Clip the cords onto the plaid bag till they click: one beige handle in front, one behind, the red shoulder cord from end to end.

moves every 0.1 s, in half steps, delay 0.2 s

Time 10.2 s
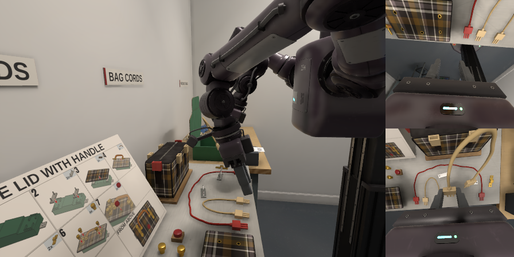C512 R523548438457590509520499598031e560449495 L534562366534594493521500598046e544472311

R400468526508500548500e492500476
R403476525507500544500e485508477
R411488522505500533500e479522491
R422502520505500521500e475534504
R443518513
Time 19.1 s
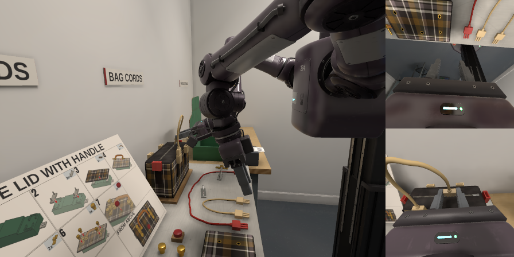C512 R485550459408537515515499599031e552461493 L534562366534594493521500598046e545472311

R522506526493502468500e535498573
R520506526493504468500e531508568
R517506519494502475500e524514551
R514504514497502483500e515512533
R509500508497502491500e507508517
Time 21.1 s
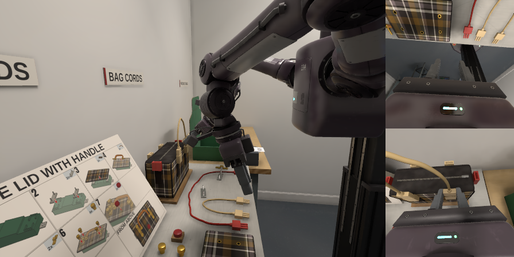C512 R492560465426565514517499598031e559467514 L534562366533594493521500598046e544472311

R502532502
hold
hold
R502516502501500494500
R502504502500500498515
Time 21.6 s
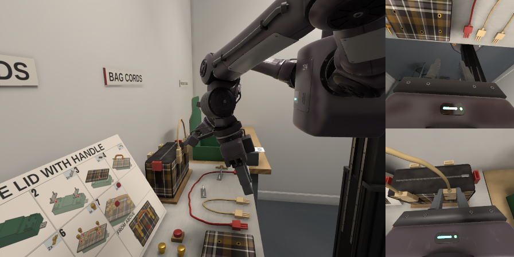C512 R492560465424564514518499598031e558468514 L534562366533594493521500598046e544472311

R502500502
hold
R502500500500500500500
hold
hold
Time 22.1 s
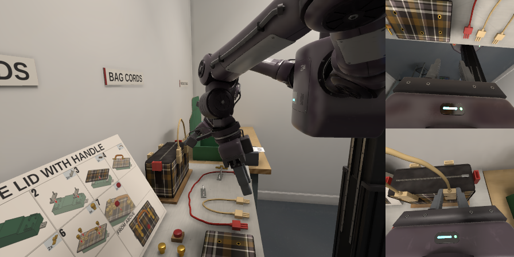C512 R492560465424564514518499598031e558468514 L534562366534594493521500598046e544472311

hold
hold
hold
hold
R504496501
R508494501
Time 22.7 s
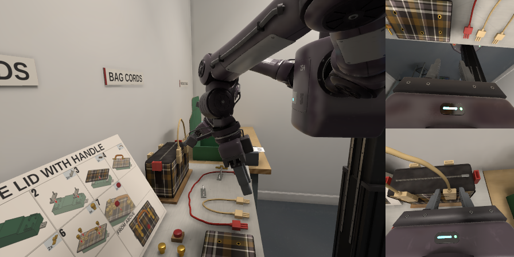C512 R492560465424564514518499598046e558468514 L534562366534594493521500598046e545472311

R514490498
R527482494500500498500
R538478490499500494500
R546488479495500483500
R552502468492502472500
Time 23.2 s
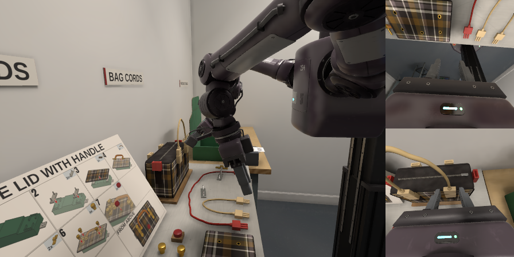C512 R496557464425565514518499598046e559466514 L534562366534594493521500598046e545472311

R554518456490502462500e492494487
R555530448487500455500e488502484
R555536446485502453500
R556538444488502451500
R556540442488502449500
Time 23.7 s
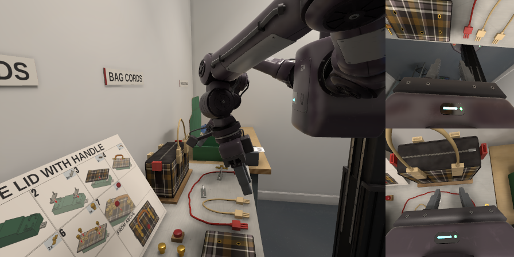C512 R510561453450586507519503598046e557466510 L534562366534594493521500598046e545472311

R556540440486502449500
R556540442486502449500
R554540444488502449500
R552540444488502449500
R551540446488502451500e473548455
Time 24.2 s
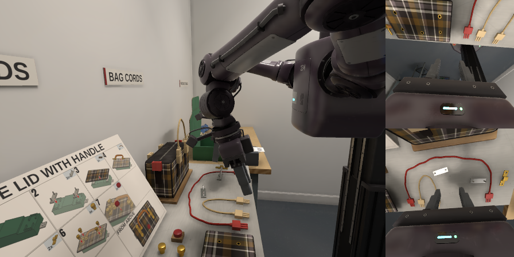C512 R525573436497600497523504597046e549476502 L534562366534594493521500598046e545472311

R551540448490502450500
R549540447490504450500
R544540453491502454500
R539536462492502460500
R527524474494502473500
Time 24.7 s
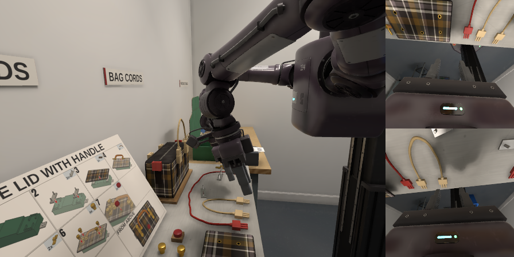C512 R538584421543589487527501596046e542491488 L534562366533594493521500598046e544472311

R516514486497500483500
R509506495
hold
hold
hold
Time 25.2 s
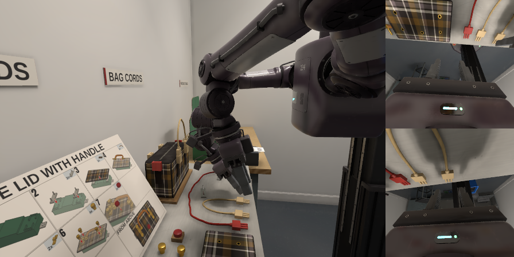C512 R543589416559579484527499596046e541497481 L534562366534594493521500598046e544472311

hold
R502500502
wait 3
R502506502498500500496
R498516502
R496528501
R496536501
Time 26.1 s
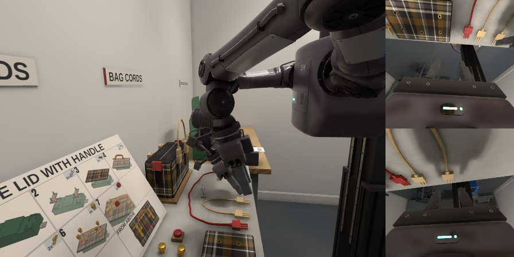C512 R543591416559579483528500596046e541498481 L534562366534594493521500598046e544472311

R496534501
R498528502
R500520502
R502512502
R502504502
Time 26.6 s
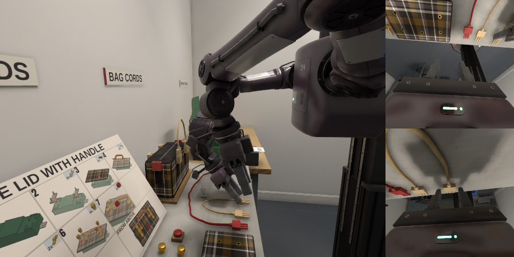C512 R541599416559579483527500596042e542503477 L534562366534594493521500598046e544472311

hold
hold
R502498500500500500460
R504498501500500500460
R504500503498500500460
hold
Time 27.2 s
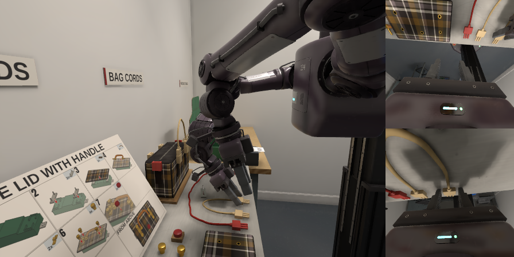C512 R541600416559579483527500596042e542503476 L534562366534594493521500598046e544472311

R502500502500500500490
R502500502502500500490
R502500502500500500490
hold
hold
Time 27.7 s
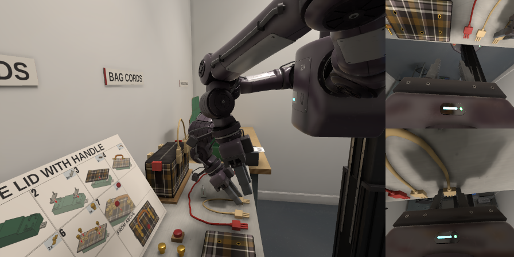C512 R541600416560578483527500596031e542503476 L534562366534594493521500598046e544472311

hold
hold
R502490502501500504500
R502476502501500506500
R502456502502500511500
R502438502504500515500
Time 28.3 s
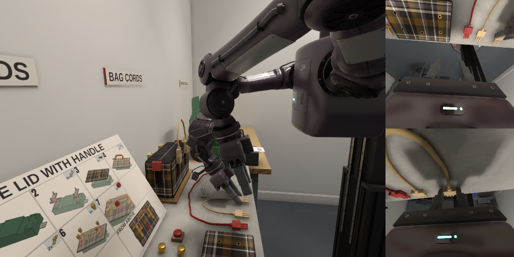C512 R540598416558580483527501596031e542502478 L534562366534594493521500598046e544472311

R500422502505498519500
R497412504504498523500
R491406505504498525500e510426526
R485402506506498525500e512420514
R479400505506498525500e518410503
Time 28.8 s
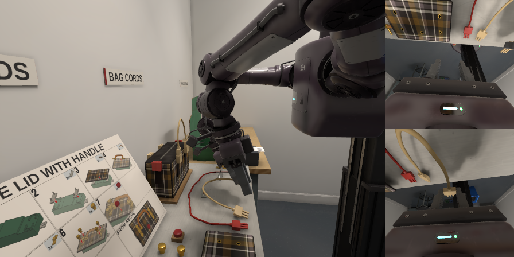C512 R539577416541590487526502596031e543486488 L534562366534594493521500598046e545472311

R473404506506498525500e523408498
R464408508506498525500e525420494
R456410511506498525500e531418487
R447414512506498525500e533422481
R439418514508498526500e534434479
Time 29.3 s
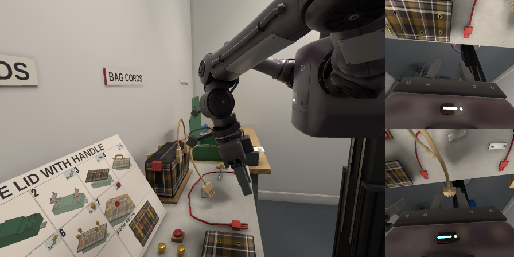C512 R529551418518598493524502597031e550462488 L534562366534594493521500598046e544472311

R430424517508498526500e537434472
R426432520506498525500e535444471
R421440526506498527500e526462478
R416448531506498527500
R413456536508498526500
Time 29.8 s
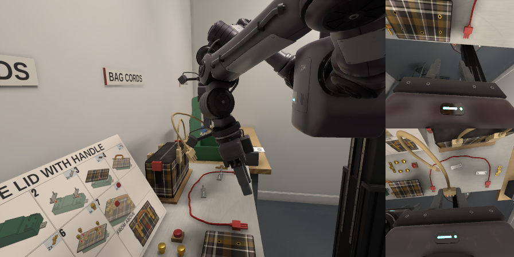C512 R509531423493600500522502598031e559445482 L534562366534594493521500598046e544472311

R412466542508498526500
R417480551506498523500
R423494560505498519500
R435508573502500512500
R451522579501500506500
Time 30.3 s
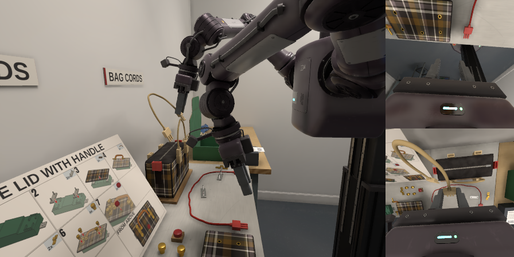C512 R485523435472596506520500598031e560444481 L534562366534594493521500598046e544472311

R471534580
R488542575
R502544561
R509546546500500502500
R507546530
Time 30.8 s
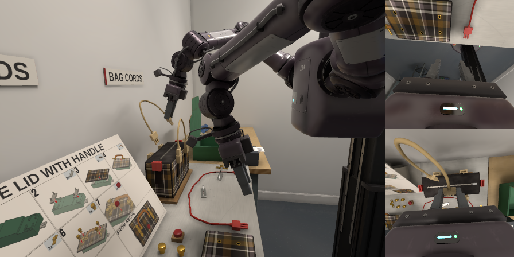C512 R477533455470595506519500598031e559449493 L534562367534594493521500598046e545472311

R503544517
R496538513501500504500
R487532518503500509500
R478526525502500512500
R471520528502500514500
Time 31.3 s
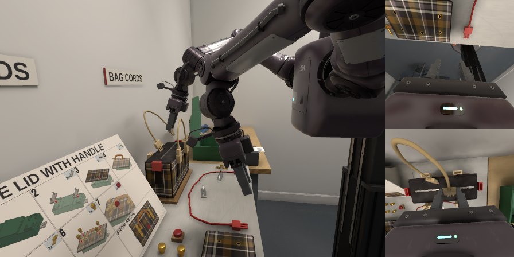C512 R475545461466594507519499598031e557454498 L534562366534594493521500598046e545472311

R469520529502500514500
R467518529503502517500e487532516
R467518527503500517500e487534516
R471516526502500514500
R480512521500500510500
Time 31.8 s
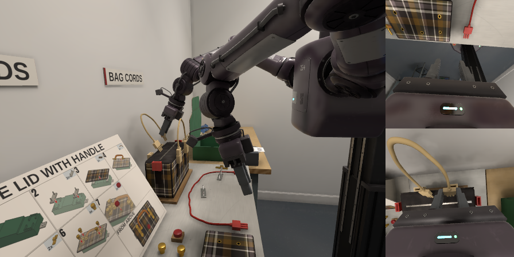C512 R466551469454588510520499598031e555460502 L534562366534594493521500598046e545472311

R490506513501500506500e493520507
R497500506
hold
hold
hold
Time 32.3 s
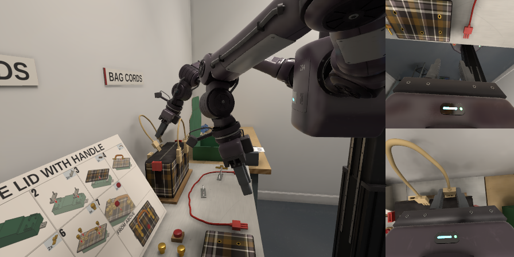C512 R463553472449586510520500598031e555463504 L534562366534594493521500598046e545472311

hold
hold
hold
hold
hold
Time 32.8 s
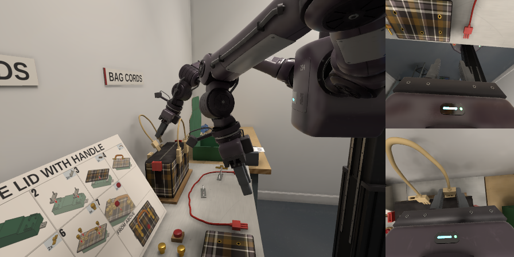C512 R463553472449586510520500598031e555463504 L534562366534594493521500598046e545472311

hold
R502502500500500500508
R500506498e492518501
R500512498e491526505
R502514502500500500500e491524503
R506510501498500498500
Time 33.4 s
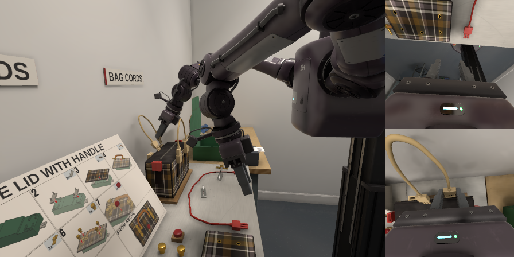C512 R462555471449586511520500598031e554466505 L534562366534594493521500598046e545472311

R510504500497500493500
R516502499498500489500
R523504498498500488500
R521506497498500488508
R514502498497500491500
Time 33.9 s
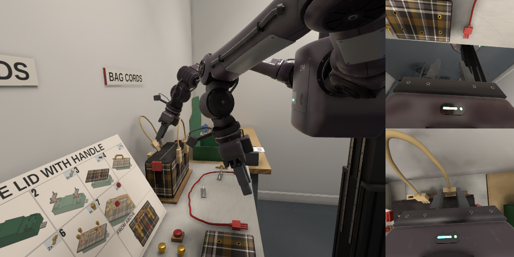C512 R464556471455589509520500598032e553467505 L534562366534594493521500598046e545472311

hold
hold
hold
hold
hold
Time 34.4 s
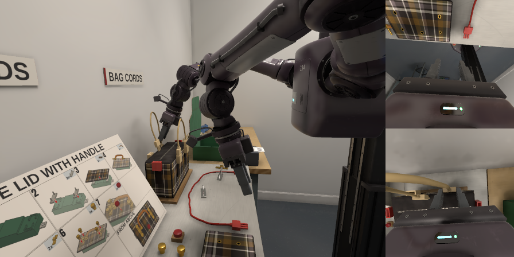C512 R466557470458590508520500598032e553467505 L534562366534594493521500598046e545472311

hold
R502504502500500500490
R502508502
R502510502
R502514502
R501518504
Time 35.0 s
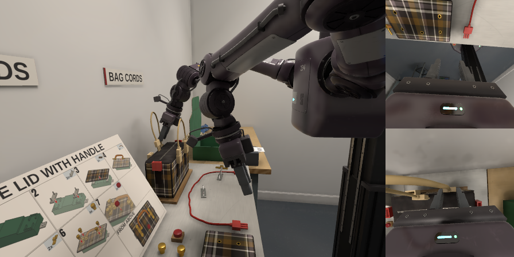C512 R466557470458590508520500598032e553468504 L534562366533594493521500598046e545472311

R501516504
R501516504
R501522504500498498500
R501526504
R499530504501500496500
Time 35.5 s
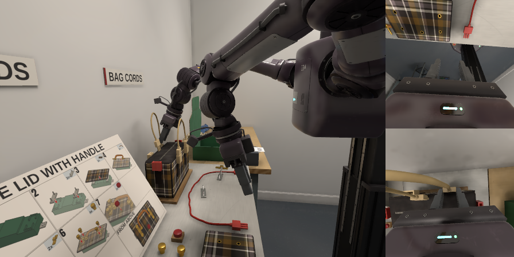C512 R466559470457590508520500598031e552469504 L534562366533594493521500598046e544472311

R501524504
R501528504
hold
hold
R501514504500500498500
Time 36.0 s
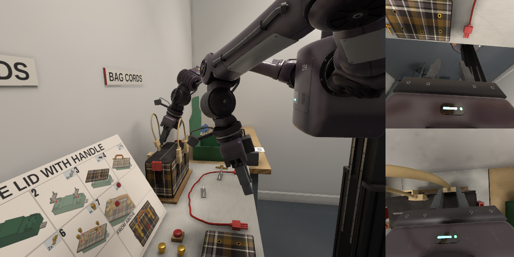C512 R466560470457590508519500598031e552470504 L534562366533594493521500598046e544472311

R504502503500500500523
R504500503
hold
hold
hold
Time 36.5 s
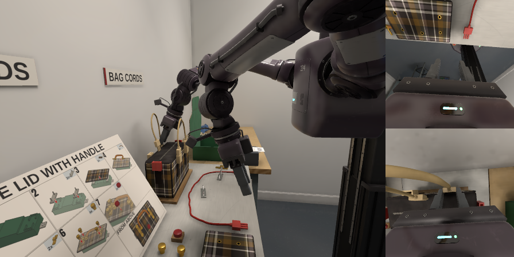C512 R466560470457590508519500598031e552470505 L533562366534594493521500598046e545472311

R502496500
hold
R506492499500500498500
R511484496499500494500
R518474491498500488500
